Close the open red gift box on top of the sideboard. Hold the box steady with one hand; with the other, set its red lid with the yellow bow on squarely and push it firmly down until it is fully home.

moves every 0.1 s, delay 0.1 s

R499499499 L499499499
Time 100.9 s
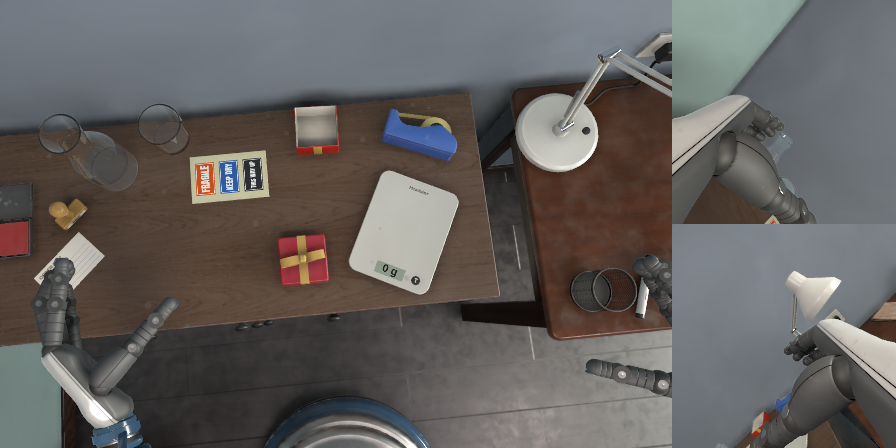C580 R602685249415514550550496586136t521485675i530648677m506649678r482650673l460647646e606768132 L419698258532511594593518467136t521515675i530352677m506351678r482350673l460353646e419770106

Li499500500m500502500
Li497500500m500527498r500515502l500503502
Li494500500m501562479r501559491l502531509
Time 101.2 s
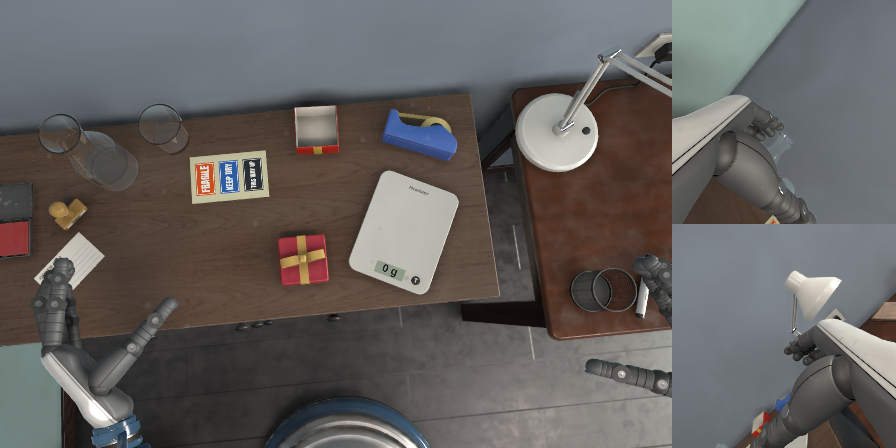C580 R602685249415514550550496586136t521485675i530648677m506649678r482650673l460647646e606768132 L419698258532511594593518467136t521515675i530352677m506351678r482350673l460353646e418770106

Li493500499m502575446r502583458l509576494
Lm503552440r503567425l510584454
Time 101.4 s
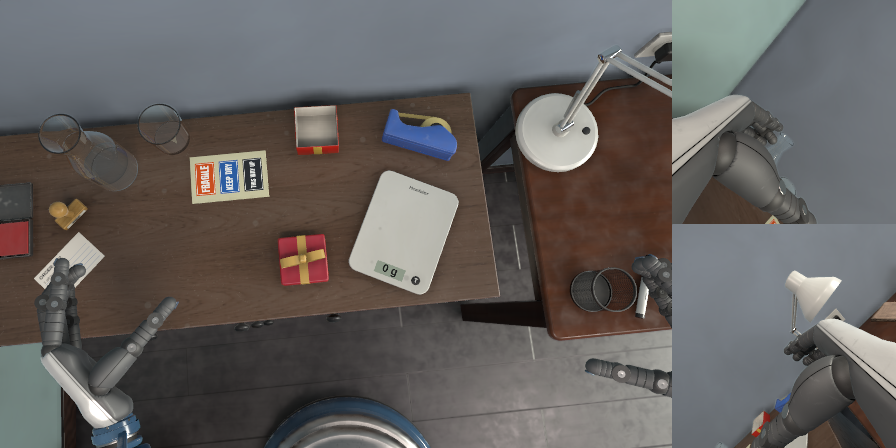C580 R602685249415514550550496586136t521485675i530648677m506649678r482650673l460647646e606768132 L419698258532511594593518466125t521516675i526352677m506386673r482377674l461364651e418770106

Lm502521460r502529437l506551436
Lm501504485l501512453
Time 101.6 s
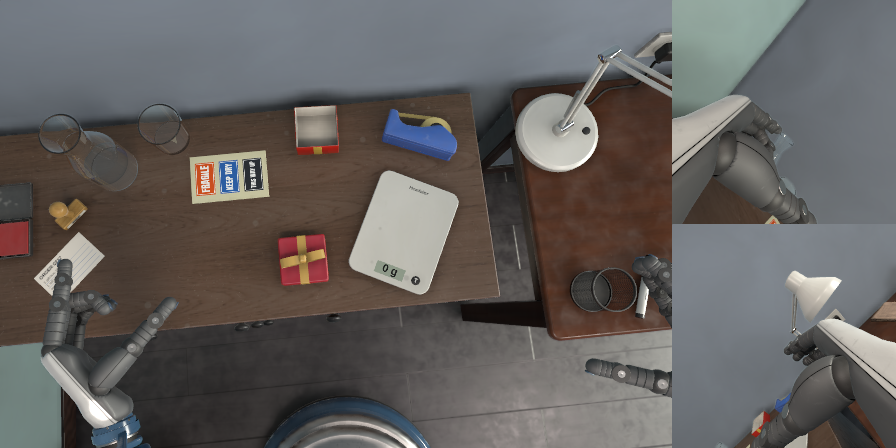C580 R602685249415514551550496586136t521485675i530648677m506649678r482650673l460647646e606768132 L419698258532511594593518466100t521516675i522356678m508434626r484439627l468433635e418770106

Lm500501491r501500493l500499482
Lr501500497l500498494
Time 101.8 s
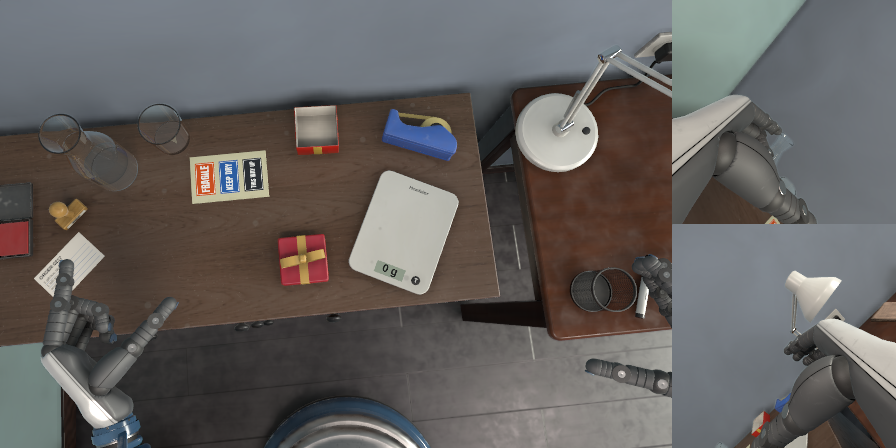C580 R602685249415514551550496586136t521485675i530648677m506649678r482650673l460647646e606768132 L419698258532511594593518467097t521516675i522357678m509438612r485443597l469446593e418770106

Ri499500500m500497500 Ll501499496
Ri497500500m500473498r500485502l500497502
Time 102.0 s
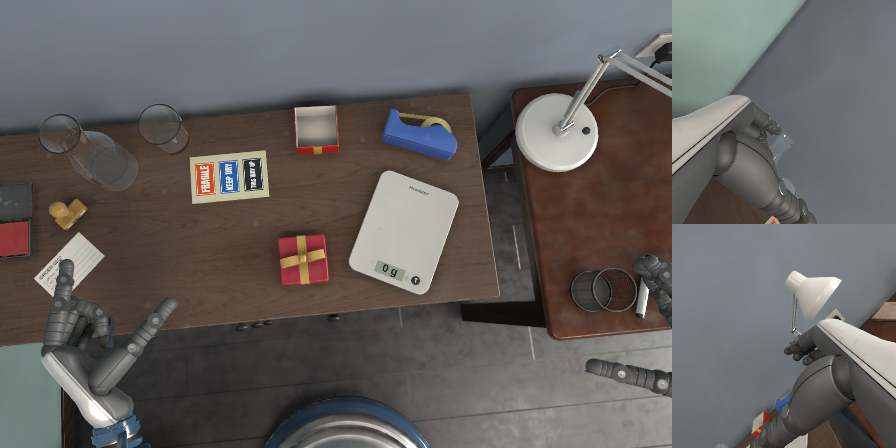C580 R602685249415514551550496586136t521485675i530648677m506649678r482650673l460647646e606768132 L419698258532511594593518467097t521516675i522357678m509438607r486443595l469445588e418770106

Ri494500500m501438479r501441491l502469509 Ll501500498
Ri493500499m502425446r502417458l509424494
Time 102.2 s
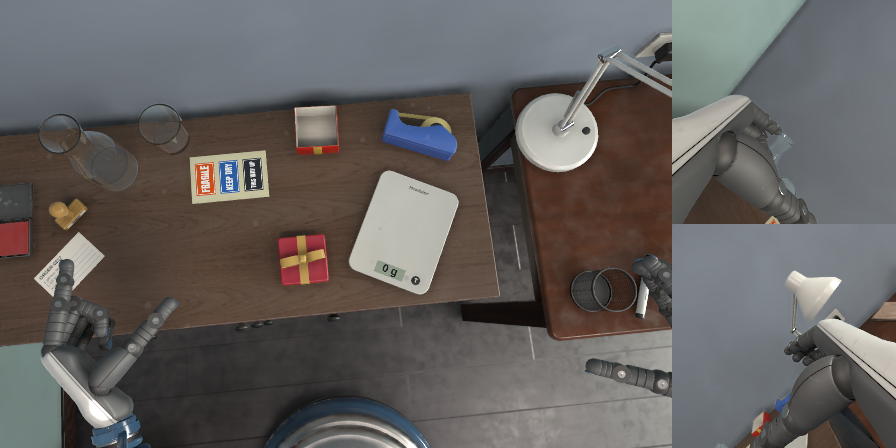C580 R602685249415514551550496586136t521485675i529648677m506640678r482646673l460646646e606768132 L419698258532511594593518466097t521516675i522357678m509438606r486443594l470445586e418770106

Rm503448440r503433425l510416454
Rm502480460r502472437l506449436
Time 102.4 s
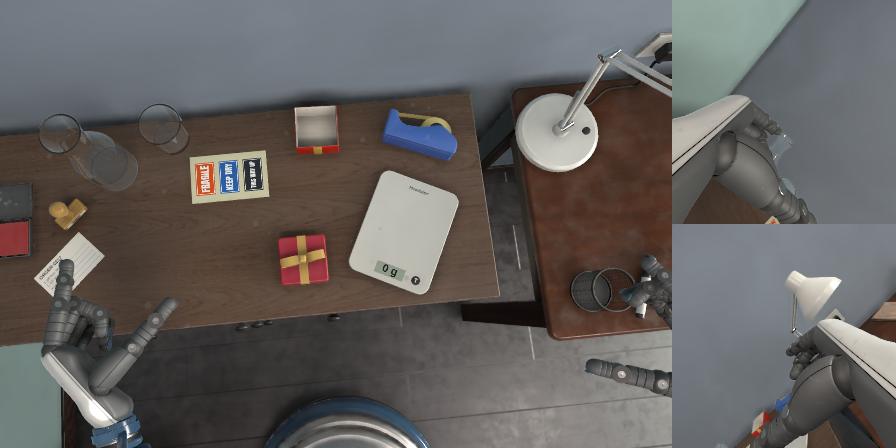C580 R602685249415514550550496586109t521484675i524647677m507582652r483585659l464605654e606768132 L419698258532511594593518466097t521516675i522357678m509438606r486443594l470445585e418770106

Rr501496469l501488453
Rm500499491r501500493l500501482
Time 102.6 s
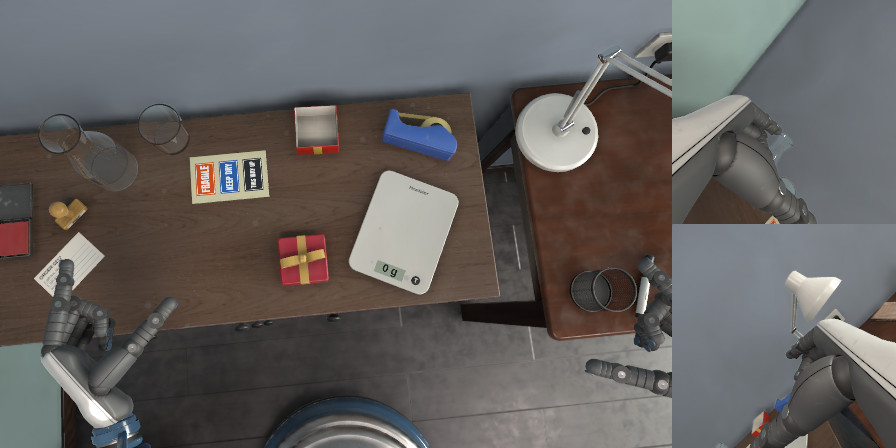C580 R602685249415514551550496586098t521484675i522643678m509563615r485557603l470553606e606768132 L419698258532511594593518466097t521516675i522357678m509438606r486443594l470445585e418770106

Rr501500497l500502494
R497500499500500499500r500500498l501501496 L501500501
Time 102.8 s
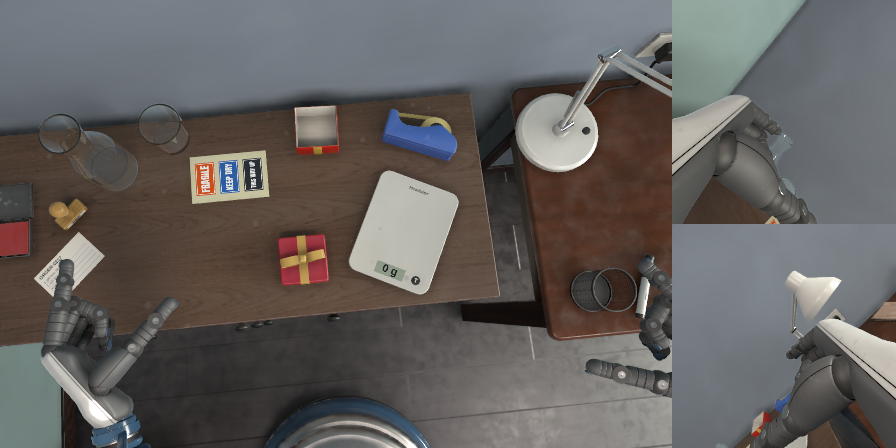C580 R602685249415514551550496586097t521484675i522643678m509562610r486557596l469554589e606768132 L419698258532511594593518466097t521516675i522357678m509438606r486443594l470445585e418770106

R493502501500499498500 L504502504500501500500
R485506503499497497500l501500498 L509504511499502500500
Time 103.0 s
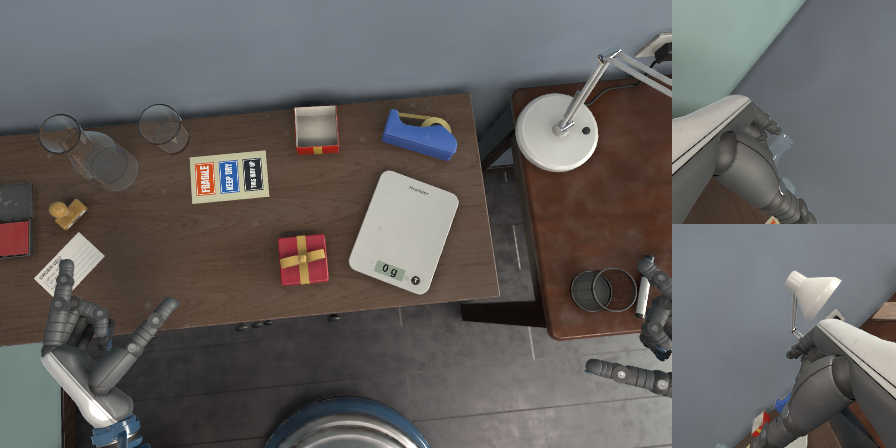C580 R602685249415514551550496586097t521484675i522643678m509562606r486557594l469555587e606768132 L419698259532511594592518466097t521516675i522357678m509438606r486443594l470445585e419770106

R477509506499496495500i500501500 L515507518499502501500i500499500
R468514510498495493500t500503501i500498500 L521510527498503501500t500497501i500502500
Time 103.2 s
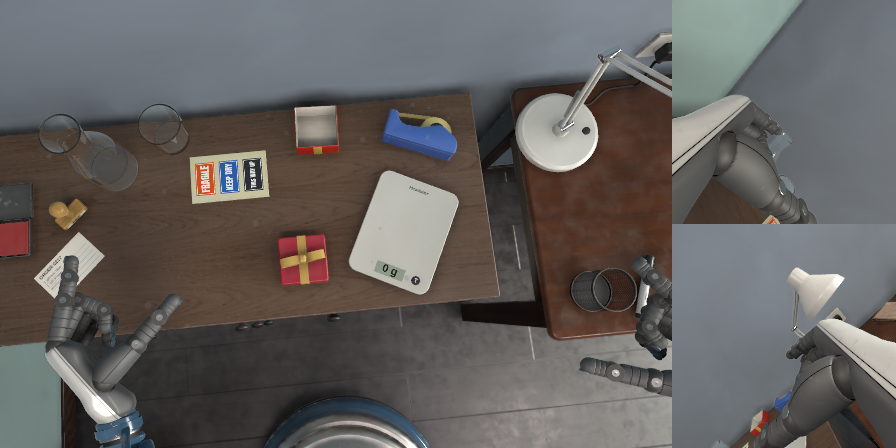C580 R599687250414516549549495587097t521484675i522643678m509562606r486557594l470555585e606768132 L420699261533511594592518465097t521516675i522357678m509438606r486443594l470445585e419770108

R461519513498494491500t500507501i500497500 L526514534498504502500t500493501i500506500e496497527
R454522514497492490500t500510501i500495500 L529515539497506502500t500490501i500508500e489495532
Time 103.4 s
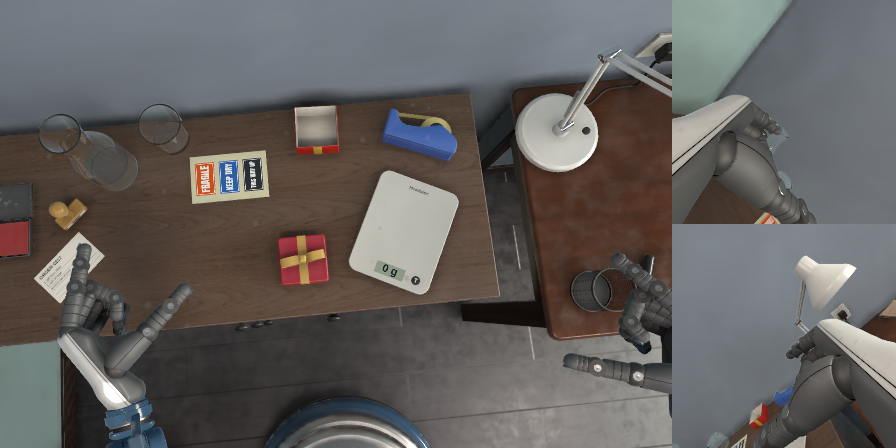C580 R593690252414520546546494589096t521485675i522643678m509562606r486557594l470555585e606768132 L425701266535513593591518463096t521515675i522357678m509438606r486443594l470445585e421771112

R451522514497492489500t500506500i500496500 L530517541497507503500t500490501e491494534
R450522514497492488500t500502500i500499500 L531517541496508503500t500495500i500505500e494493536
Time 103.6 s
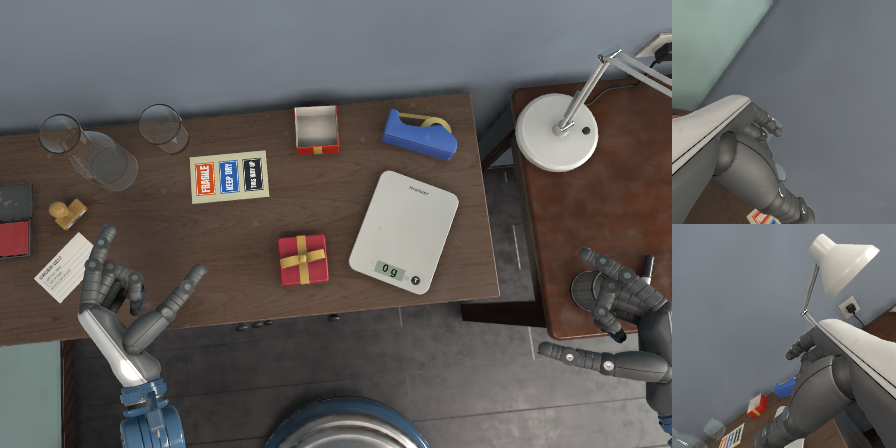C580 R585695255413527541541493591087t522492677i522639678m509562606r486557594l470555585e606768133 L431704274538515591590519460086t522508677i522363678m509438606r486443594l470445585e419770118

R450523515497492488500t500504501i500495501m500500498r500500499l500500499 L531517542495508503500t500495500e490490537
R450524515496492488500t500502500i500499500m500500499r500501500l501500500 L530517542494510503500
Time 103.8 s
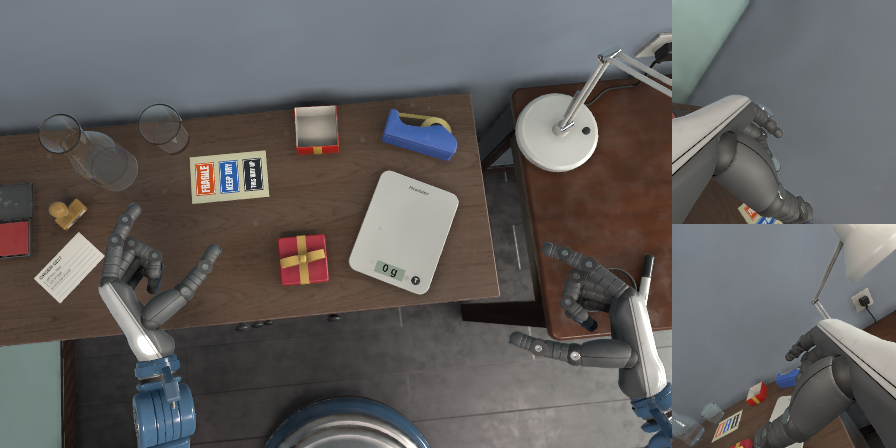C580 R574700258413534535535492593084t522494676i522637678m509562606r486557594l470555585e606768136 L438708283542518589587520455080t522503677i522366678m509438606r486443594l470445585e419769125

R450524515496492488500t500504500i500497500r500500499l500500499e501498525 L528519543494511504500i500503500m500500499
R449524515497492488500t500507501i500495501m500500497r500501497l500501497e499499528 L526519543493513505500t500494501i500507501m500500496r499499497l500500497
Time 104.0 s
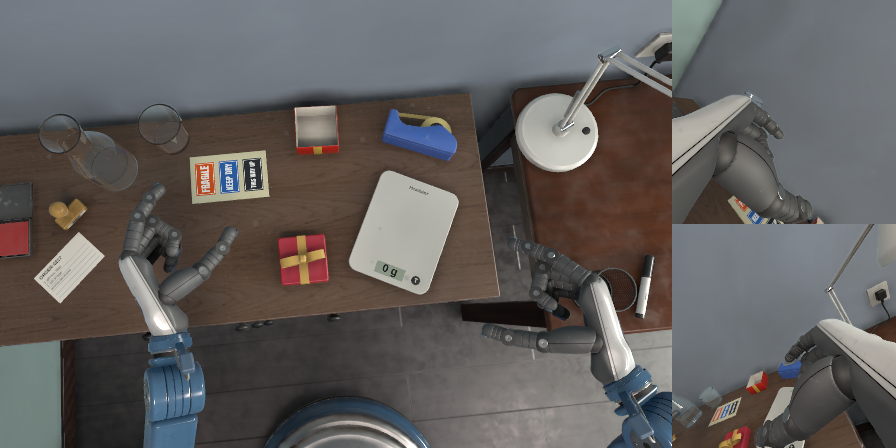C580 R565706261414542529528491596080t522497677i522635679m509562605r486557593l470556584e607767139 L445712291547522585584520449076t522501677i522368678m509438606r486443594l470445585e416766133

R449523516497492488500t499499500i499502500m500500501r500500501l500500501e498498531 L524519543492515506500t499499500i499499500m500500499r499499500l500500499
R449524516497492488500r500500502l500500501e498497532 L519517540491517506500m500500501l500500501
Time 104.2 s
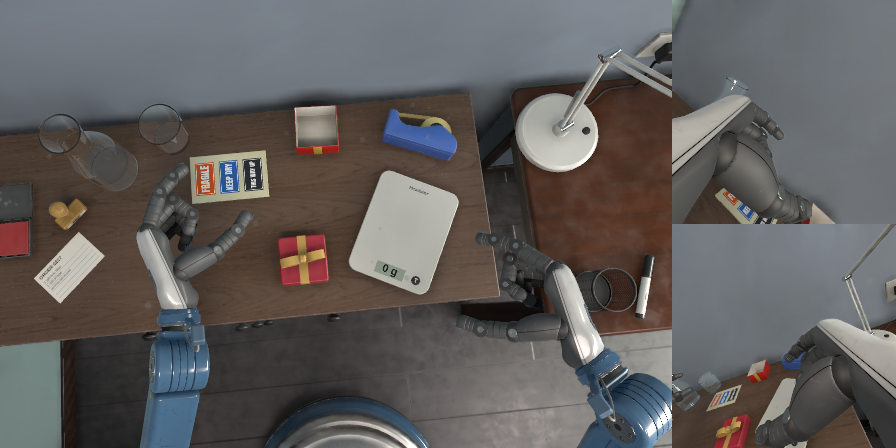C580 R555711263416549523522492597077t522499677i522633679m509562604r486557592l470556583e607767145 L451716300554527580578520441073t522499677i522371678m509438604r486443593l470444584e412763141

R450523515497492488500t500496499e495496534 L513516535490517507500t500502499r500500502
R450525515497492489500 L508514528490517507500
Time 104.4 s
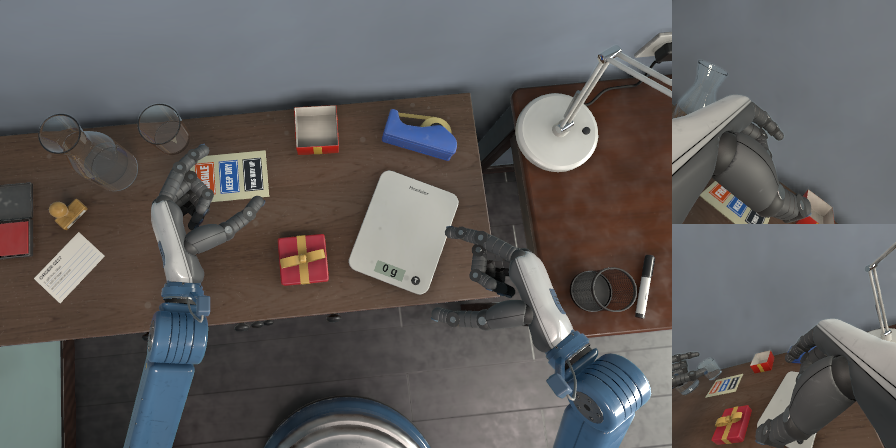C580 R545716267419556517516492598080t521498677i521636679m509562605r486557594l470556584e607766151 L456720309561534572570519431073t521498677i521369678m509438605r486443593l470444584e404757150

R450525515497492489500 L504512523490517507500
R450527514497493489500 L502512521491517506500
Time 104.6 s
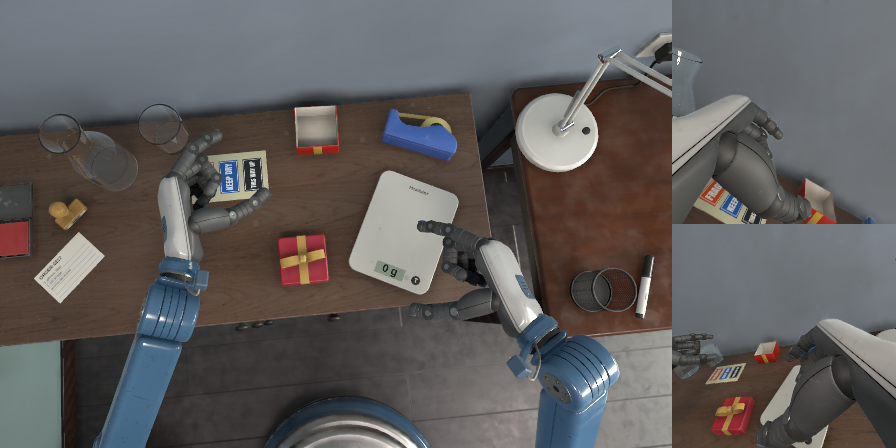C580 R535722269423563511509493599081t521497677i521637678m509562606r486557594l469556584e605765157 L459724314567541562561518423074t521499676i521368678m509438605r486443594l470444585e394748158

R452528513498493490500 L502512521491517507500
R455529512498494491500 L504515522490517507500
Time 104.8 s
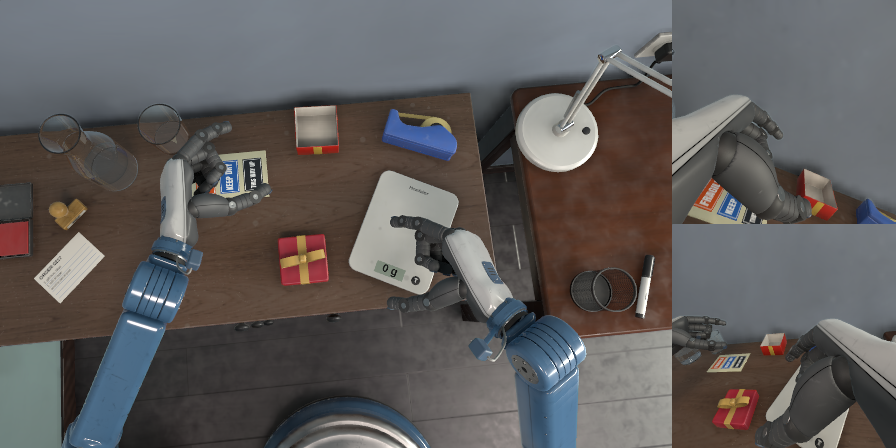C580 R525728272427569505503495600082t521496676i521637678m509562606r486557594l469556584e603764164 L461727318572547551551515415075t521499676i521368678m509438605r486443594l470444585e386739164

R459529511498494492500 L506517523490517507500
R465527509498496493500 L509522524491516506500
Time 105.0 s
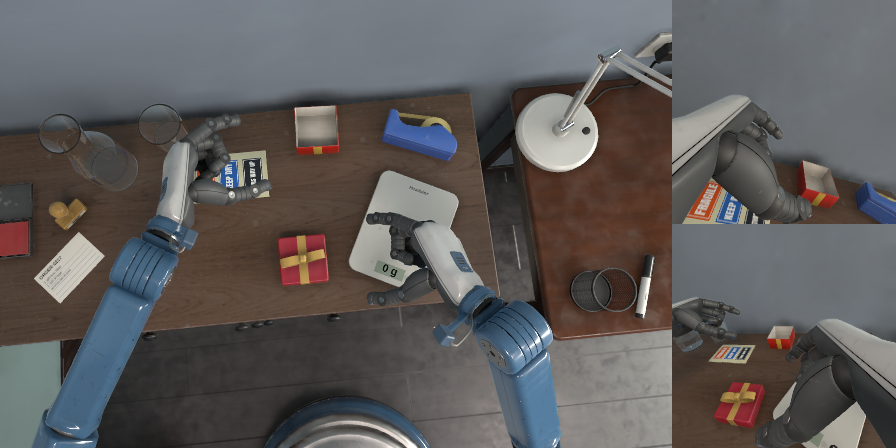C580 R516734274432573501498497600082t521496676i521637678m509562606r486557594l469556584e600764169 L463731322575554539539512409075t521499676i521368678m509438605r486443594l470445585e380728172

R471525507499497495500 L512525525492515506500
R477521504500498496500 L514526523493512505500
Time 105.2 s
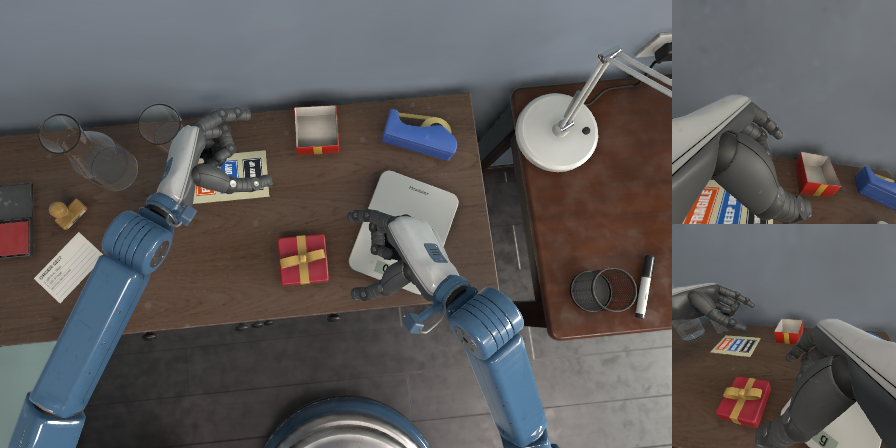C580 R509740276436577497494499600082t521496676i521637678m509562606r486557594l469556584e597764172 L465736327576559527528507404075t521499676i521368678m509438605r486443594l470444585e380719180

R481517503500498497500 L516524519495509504500
R487512502500499498500 L514522514497505503500
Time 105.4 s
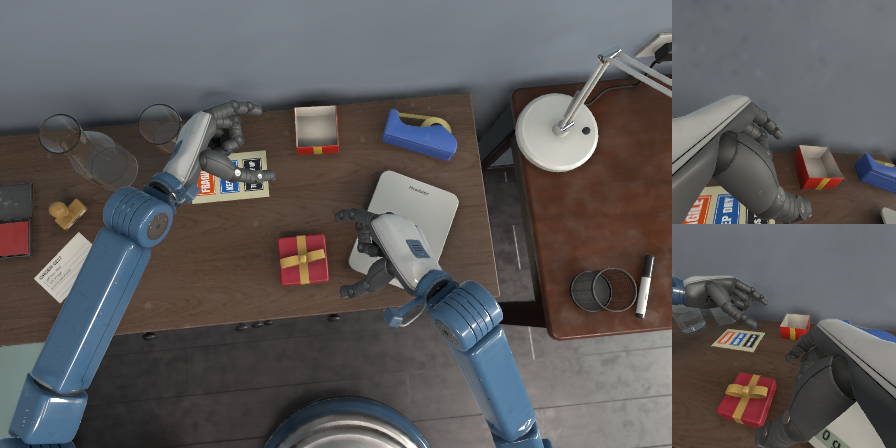C580 R504745277438579495492500600082t521496676i521637678m509562606r486557594l469556584e594764174 L467742332577562516518503402075t521499676i521368678m509438605r486443594l470444585e384714187

R491508501500499499500 L512518511498503502500
R495504499 L509514508499502502500e519497513
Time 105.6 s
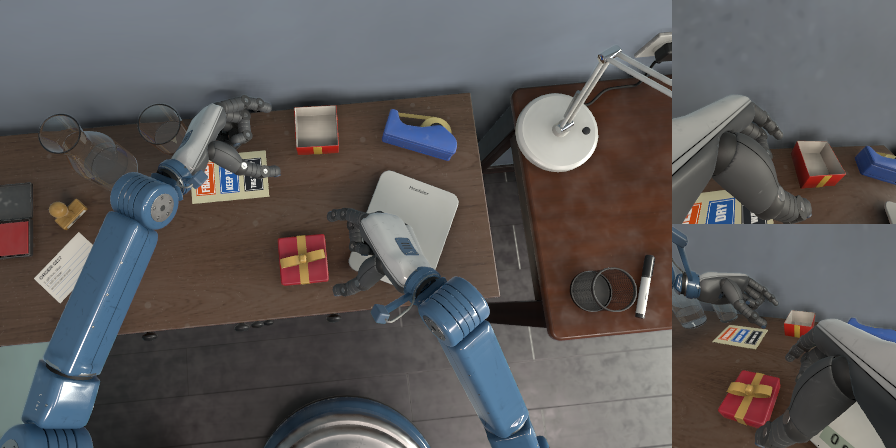C580 R501748278440580494491500600082t521496676i521637678m509562606r486557594l469556584e593764174 L470747335576564511514501401075t521499676i521368678m509438605r486443594l470444585e390714192

L506508505
L503504502
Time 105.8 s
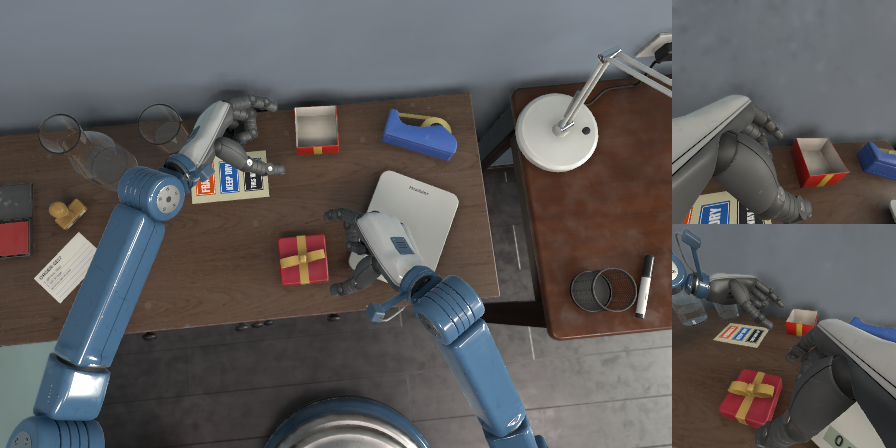C580 R499750278440580494490500599082t521496676i521637678m509562606r486557594l469556584e592764175 L472750336576565509512500401075t521499676i521368678m509438605r486443594l470444585e394713194

hold
hold
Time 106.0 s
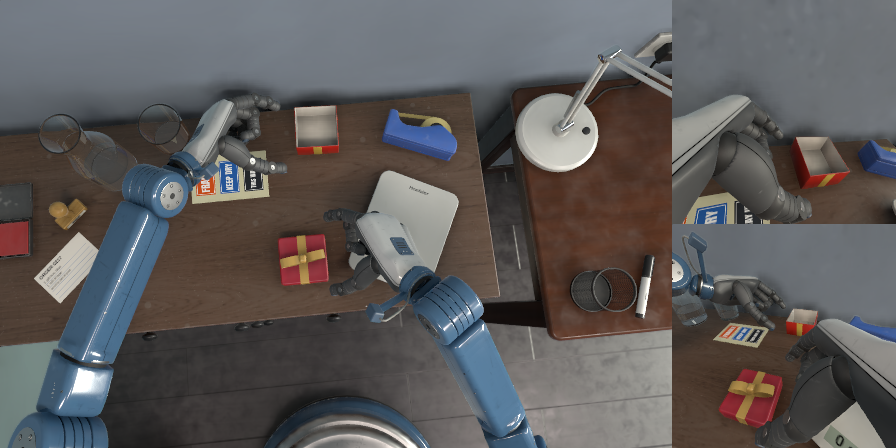C580 R499750278440580494490500600082t521496676i521637678m509562606r486557594l469556584e592764174 L473752337575565509511500401075t521499676i521368678m509438605r486443594l470444585e394713195

hold
hold
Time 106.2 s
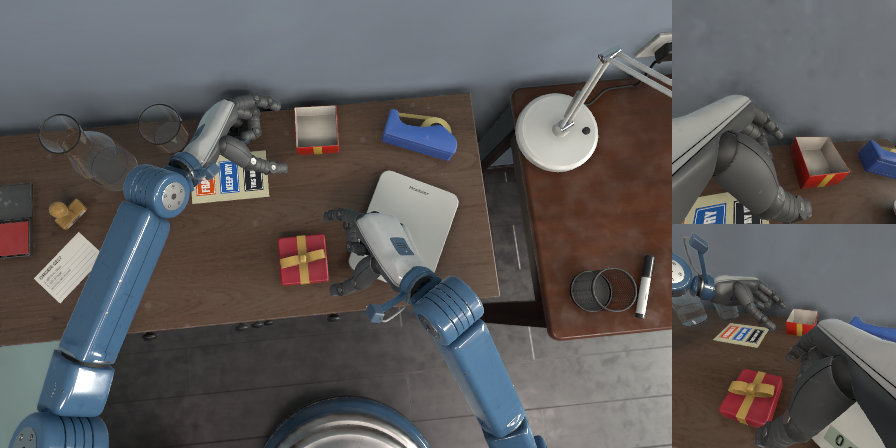C580 R499750278440580494490500600082t521496676i521637678m509562606r486557594l469556584e592764174 L473752337575565509512500401075t521499676i521368678m509438605r486443594l470444585e395713195

hold
R500498499 L500498498
L500497497
hold
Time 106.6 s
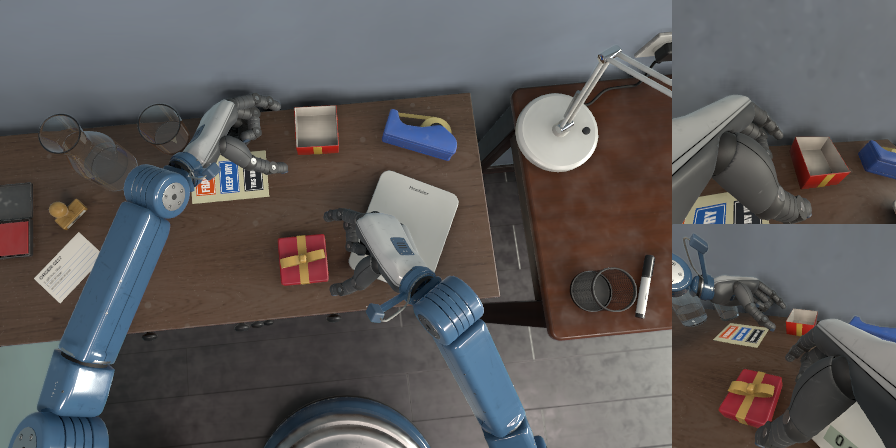C580 R499750278440580494490500600082t521496676i521637678m509562606r486557594l469556584e592764174 L473752337575565509512500401075t521499676i521368678m509438605r486443594l470444585e394713195

hold
hold
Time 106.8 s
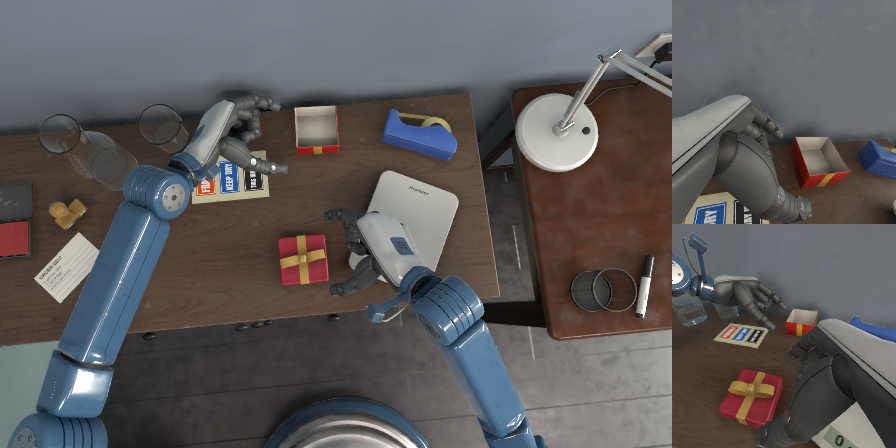C580 R499749278440580494490500600082t521496676i521637678m509562606r486557594l469556584e592764174 L473752337575565509512500401075t521499676i521368678m509438605r486443594l470444585e394713195

R498500498 L501500500500501500500t500496500i500501500
R496502497 L503501501t500493500i500504500
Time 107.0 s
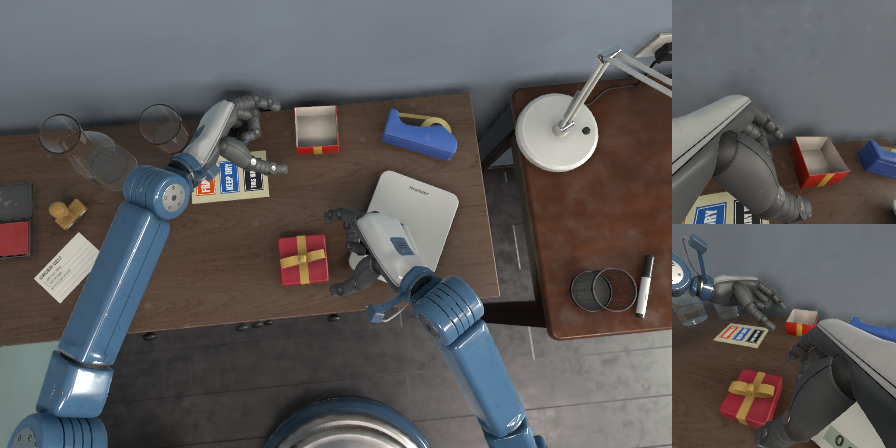C580 R499749278440580494490500600082t521496676i521637678m509562606r486557594l469556584e592764174 L473752337575565509512500401075t521499676i521368678m509438605r486443594l470444585e394713195

R492505496500500499500 L507503504500501500500i500504500
R489508496 L509505505500502500500i501504500
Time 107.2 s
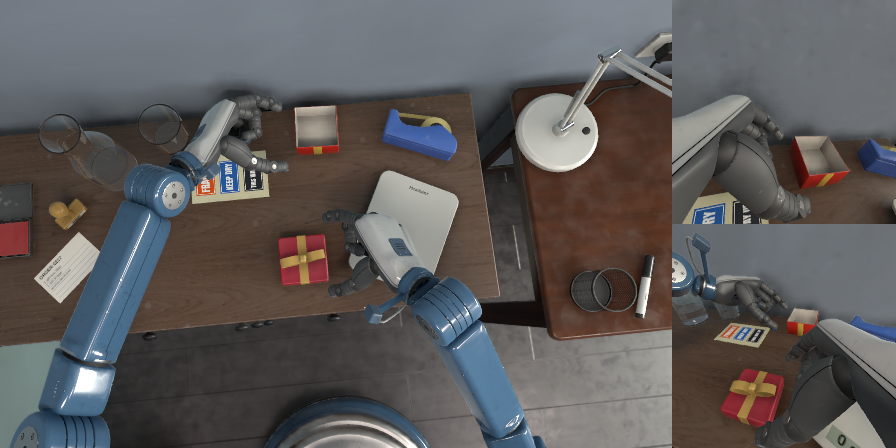C580 R498750277440580494490500600082t521496676i521637678m509562606r486557594l469556584e592764174 L474752337575565508511500401068t522494676i521371678m509438605r486443594l470444585e395713195

R486511496 L512508506t500498500i501501500
R486514495 L513510506501502500500t500494500i500505500m500500498r500500498l501500498
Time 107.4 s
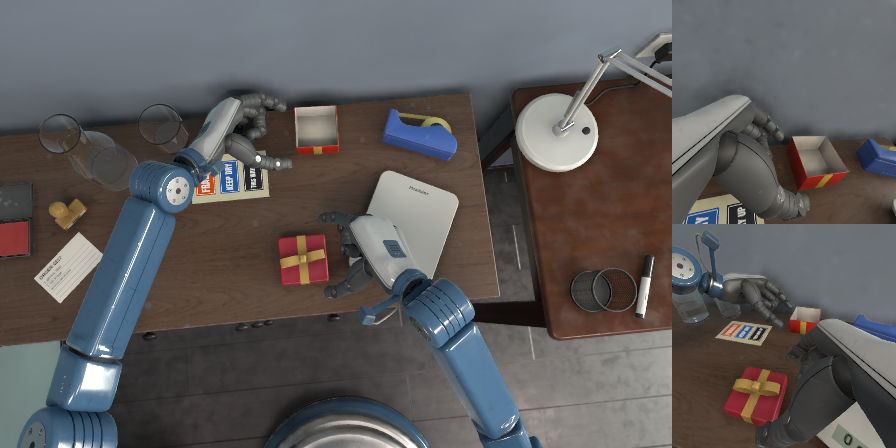C580 R496752277441580494490500600082t521496676i521637678m509562606r486557594l469556584e590765174 L476754339575565507509500400066t522492676i522373678m509438605r486443594l470444585e398713197

R488514496500500500500 L514510504t500499500i500502500m500500501r500500499l501500500
R490514497t500503500 L512509501t500501500m500500501r500500501
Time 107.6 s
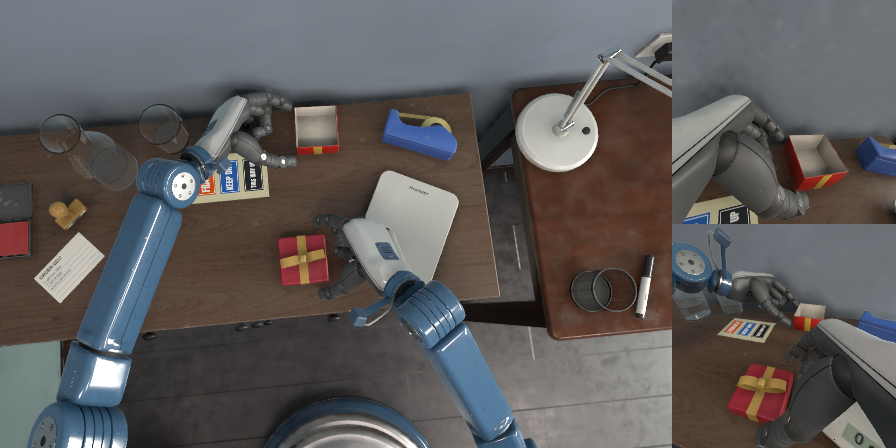C580 R493755276441580494490500600082t521496676i521637678m509562606r486557594l469556584e589766172 L479756340576565506508500400061t522489676i522375678m509438604r486443593l470444584e402713199

R492511498t500506500i500497499 L509507499r500500501l500500501
R494509498t500506500i500493499 L507506499
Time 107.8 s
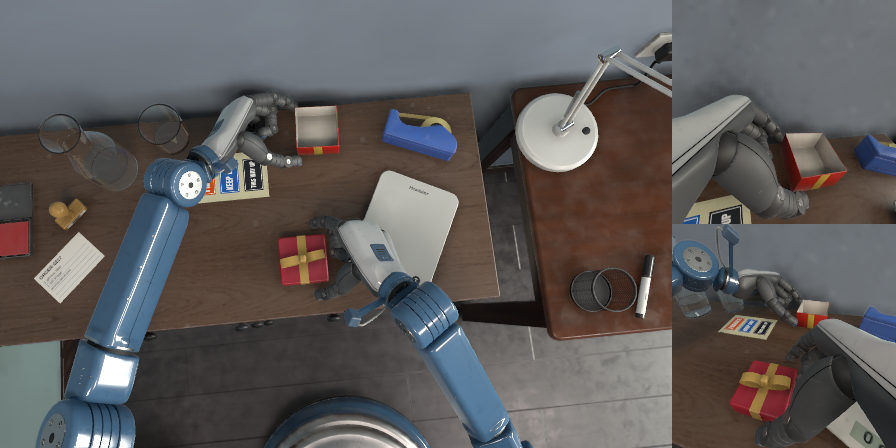C580 R491758276441580494490500599079t522498676i521636678m509562606r486557594l469556584e588766171 L481758341576565506508500400063t521491676i522375678m509438606r486443594l470445585e404714199

R497506499t499506500i500496500 L505503499
R498504499i500496500 L504501499
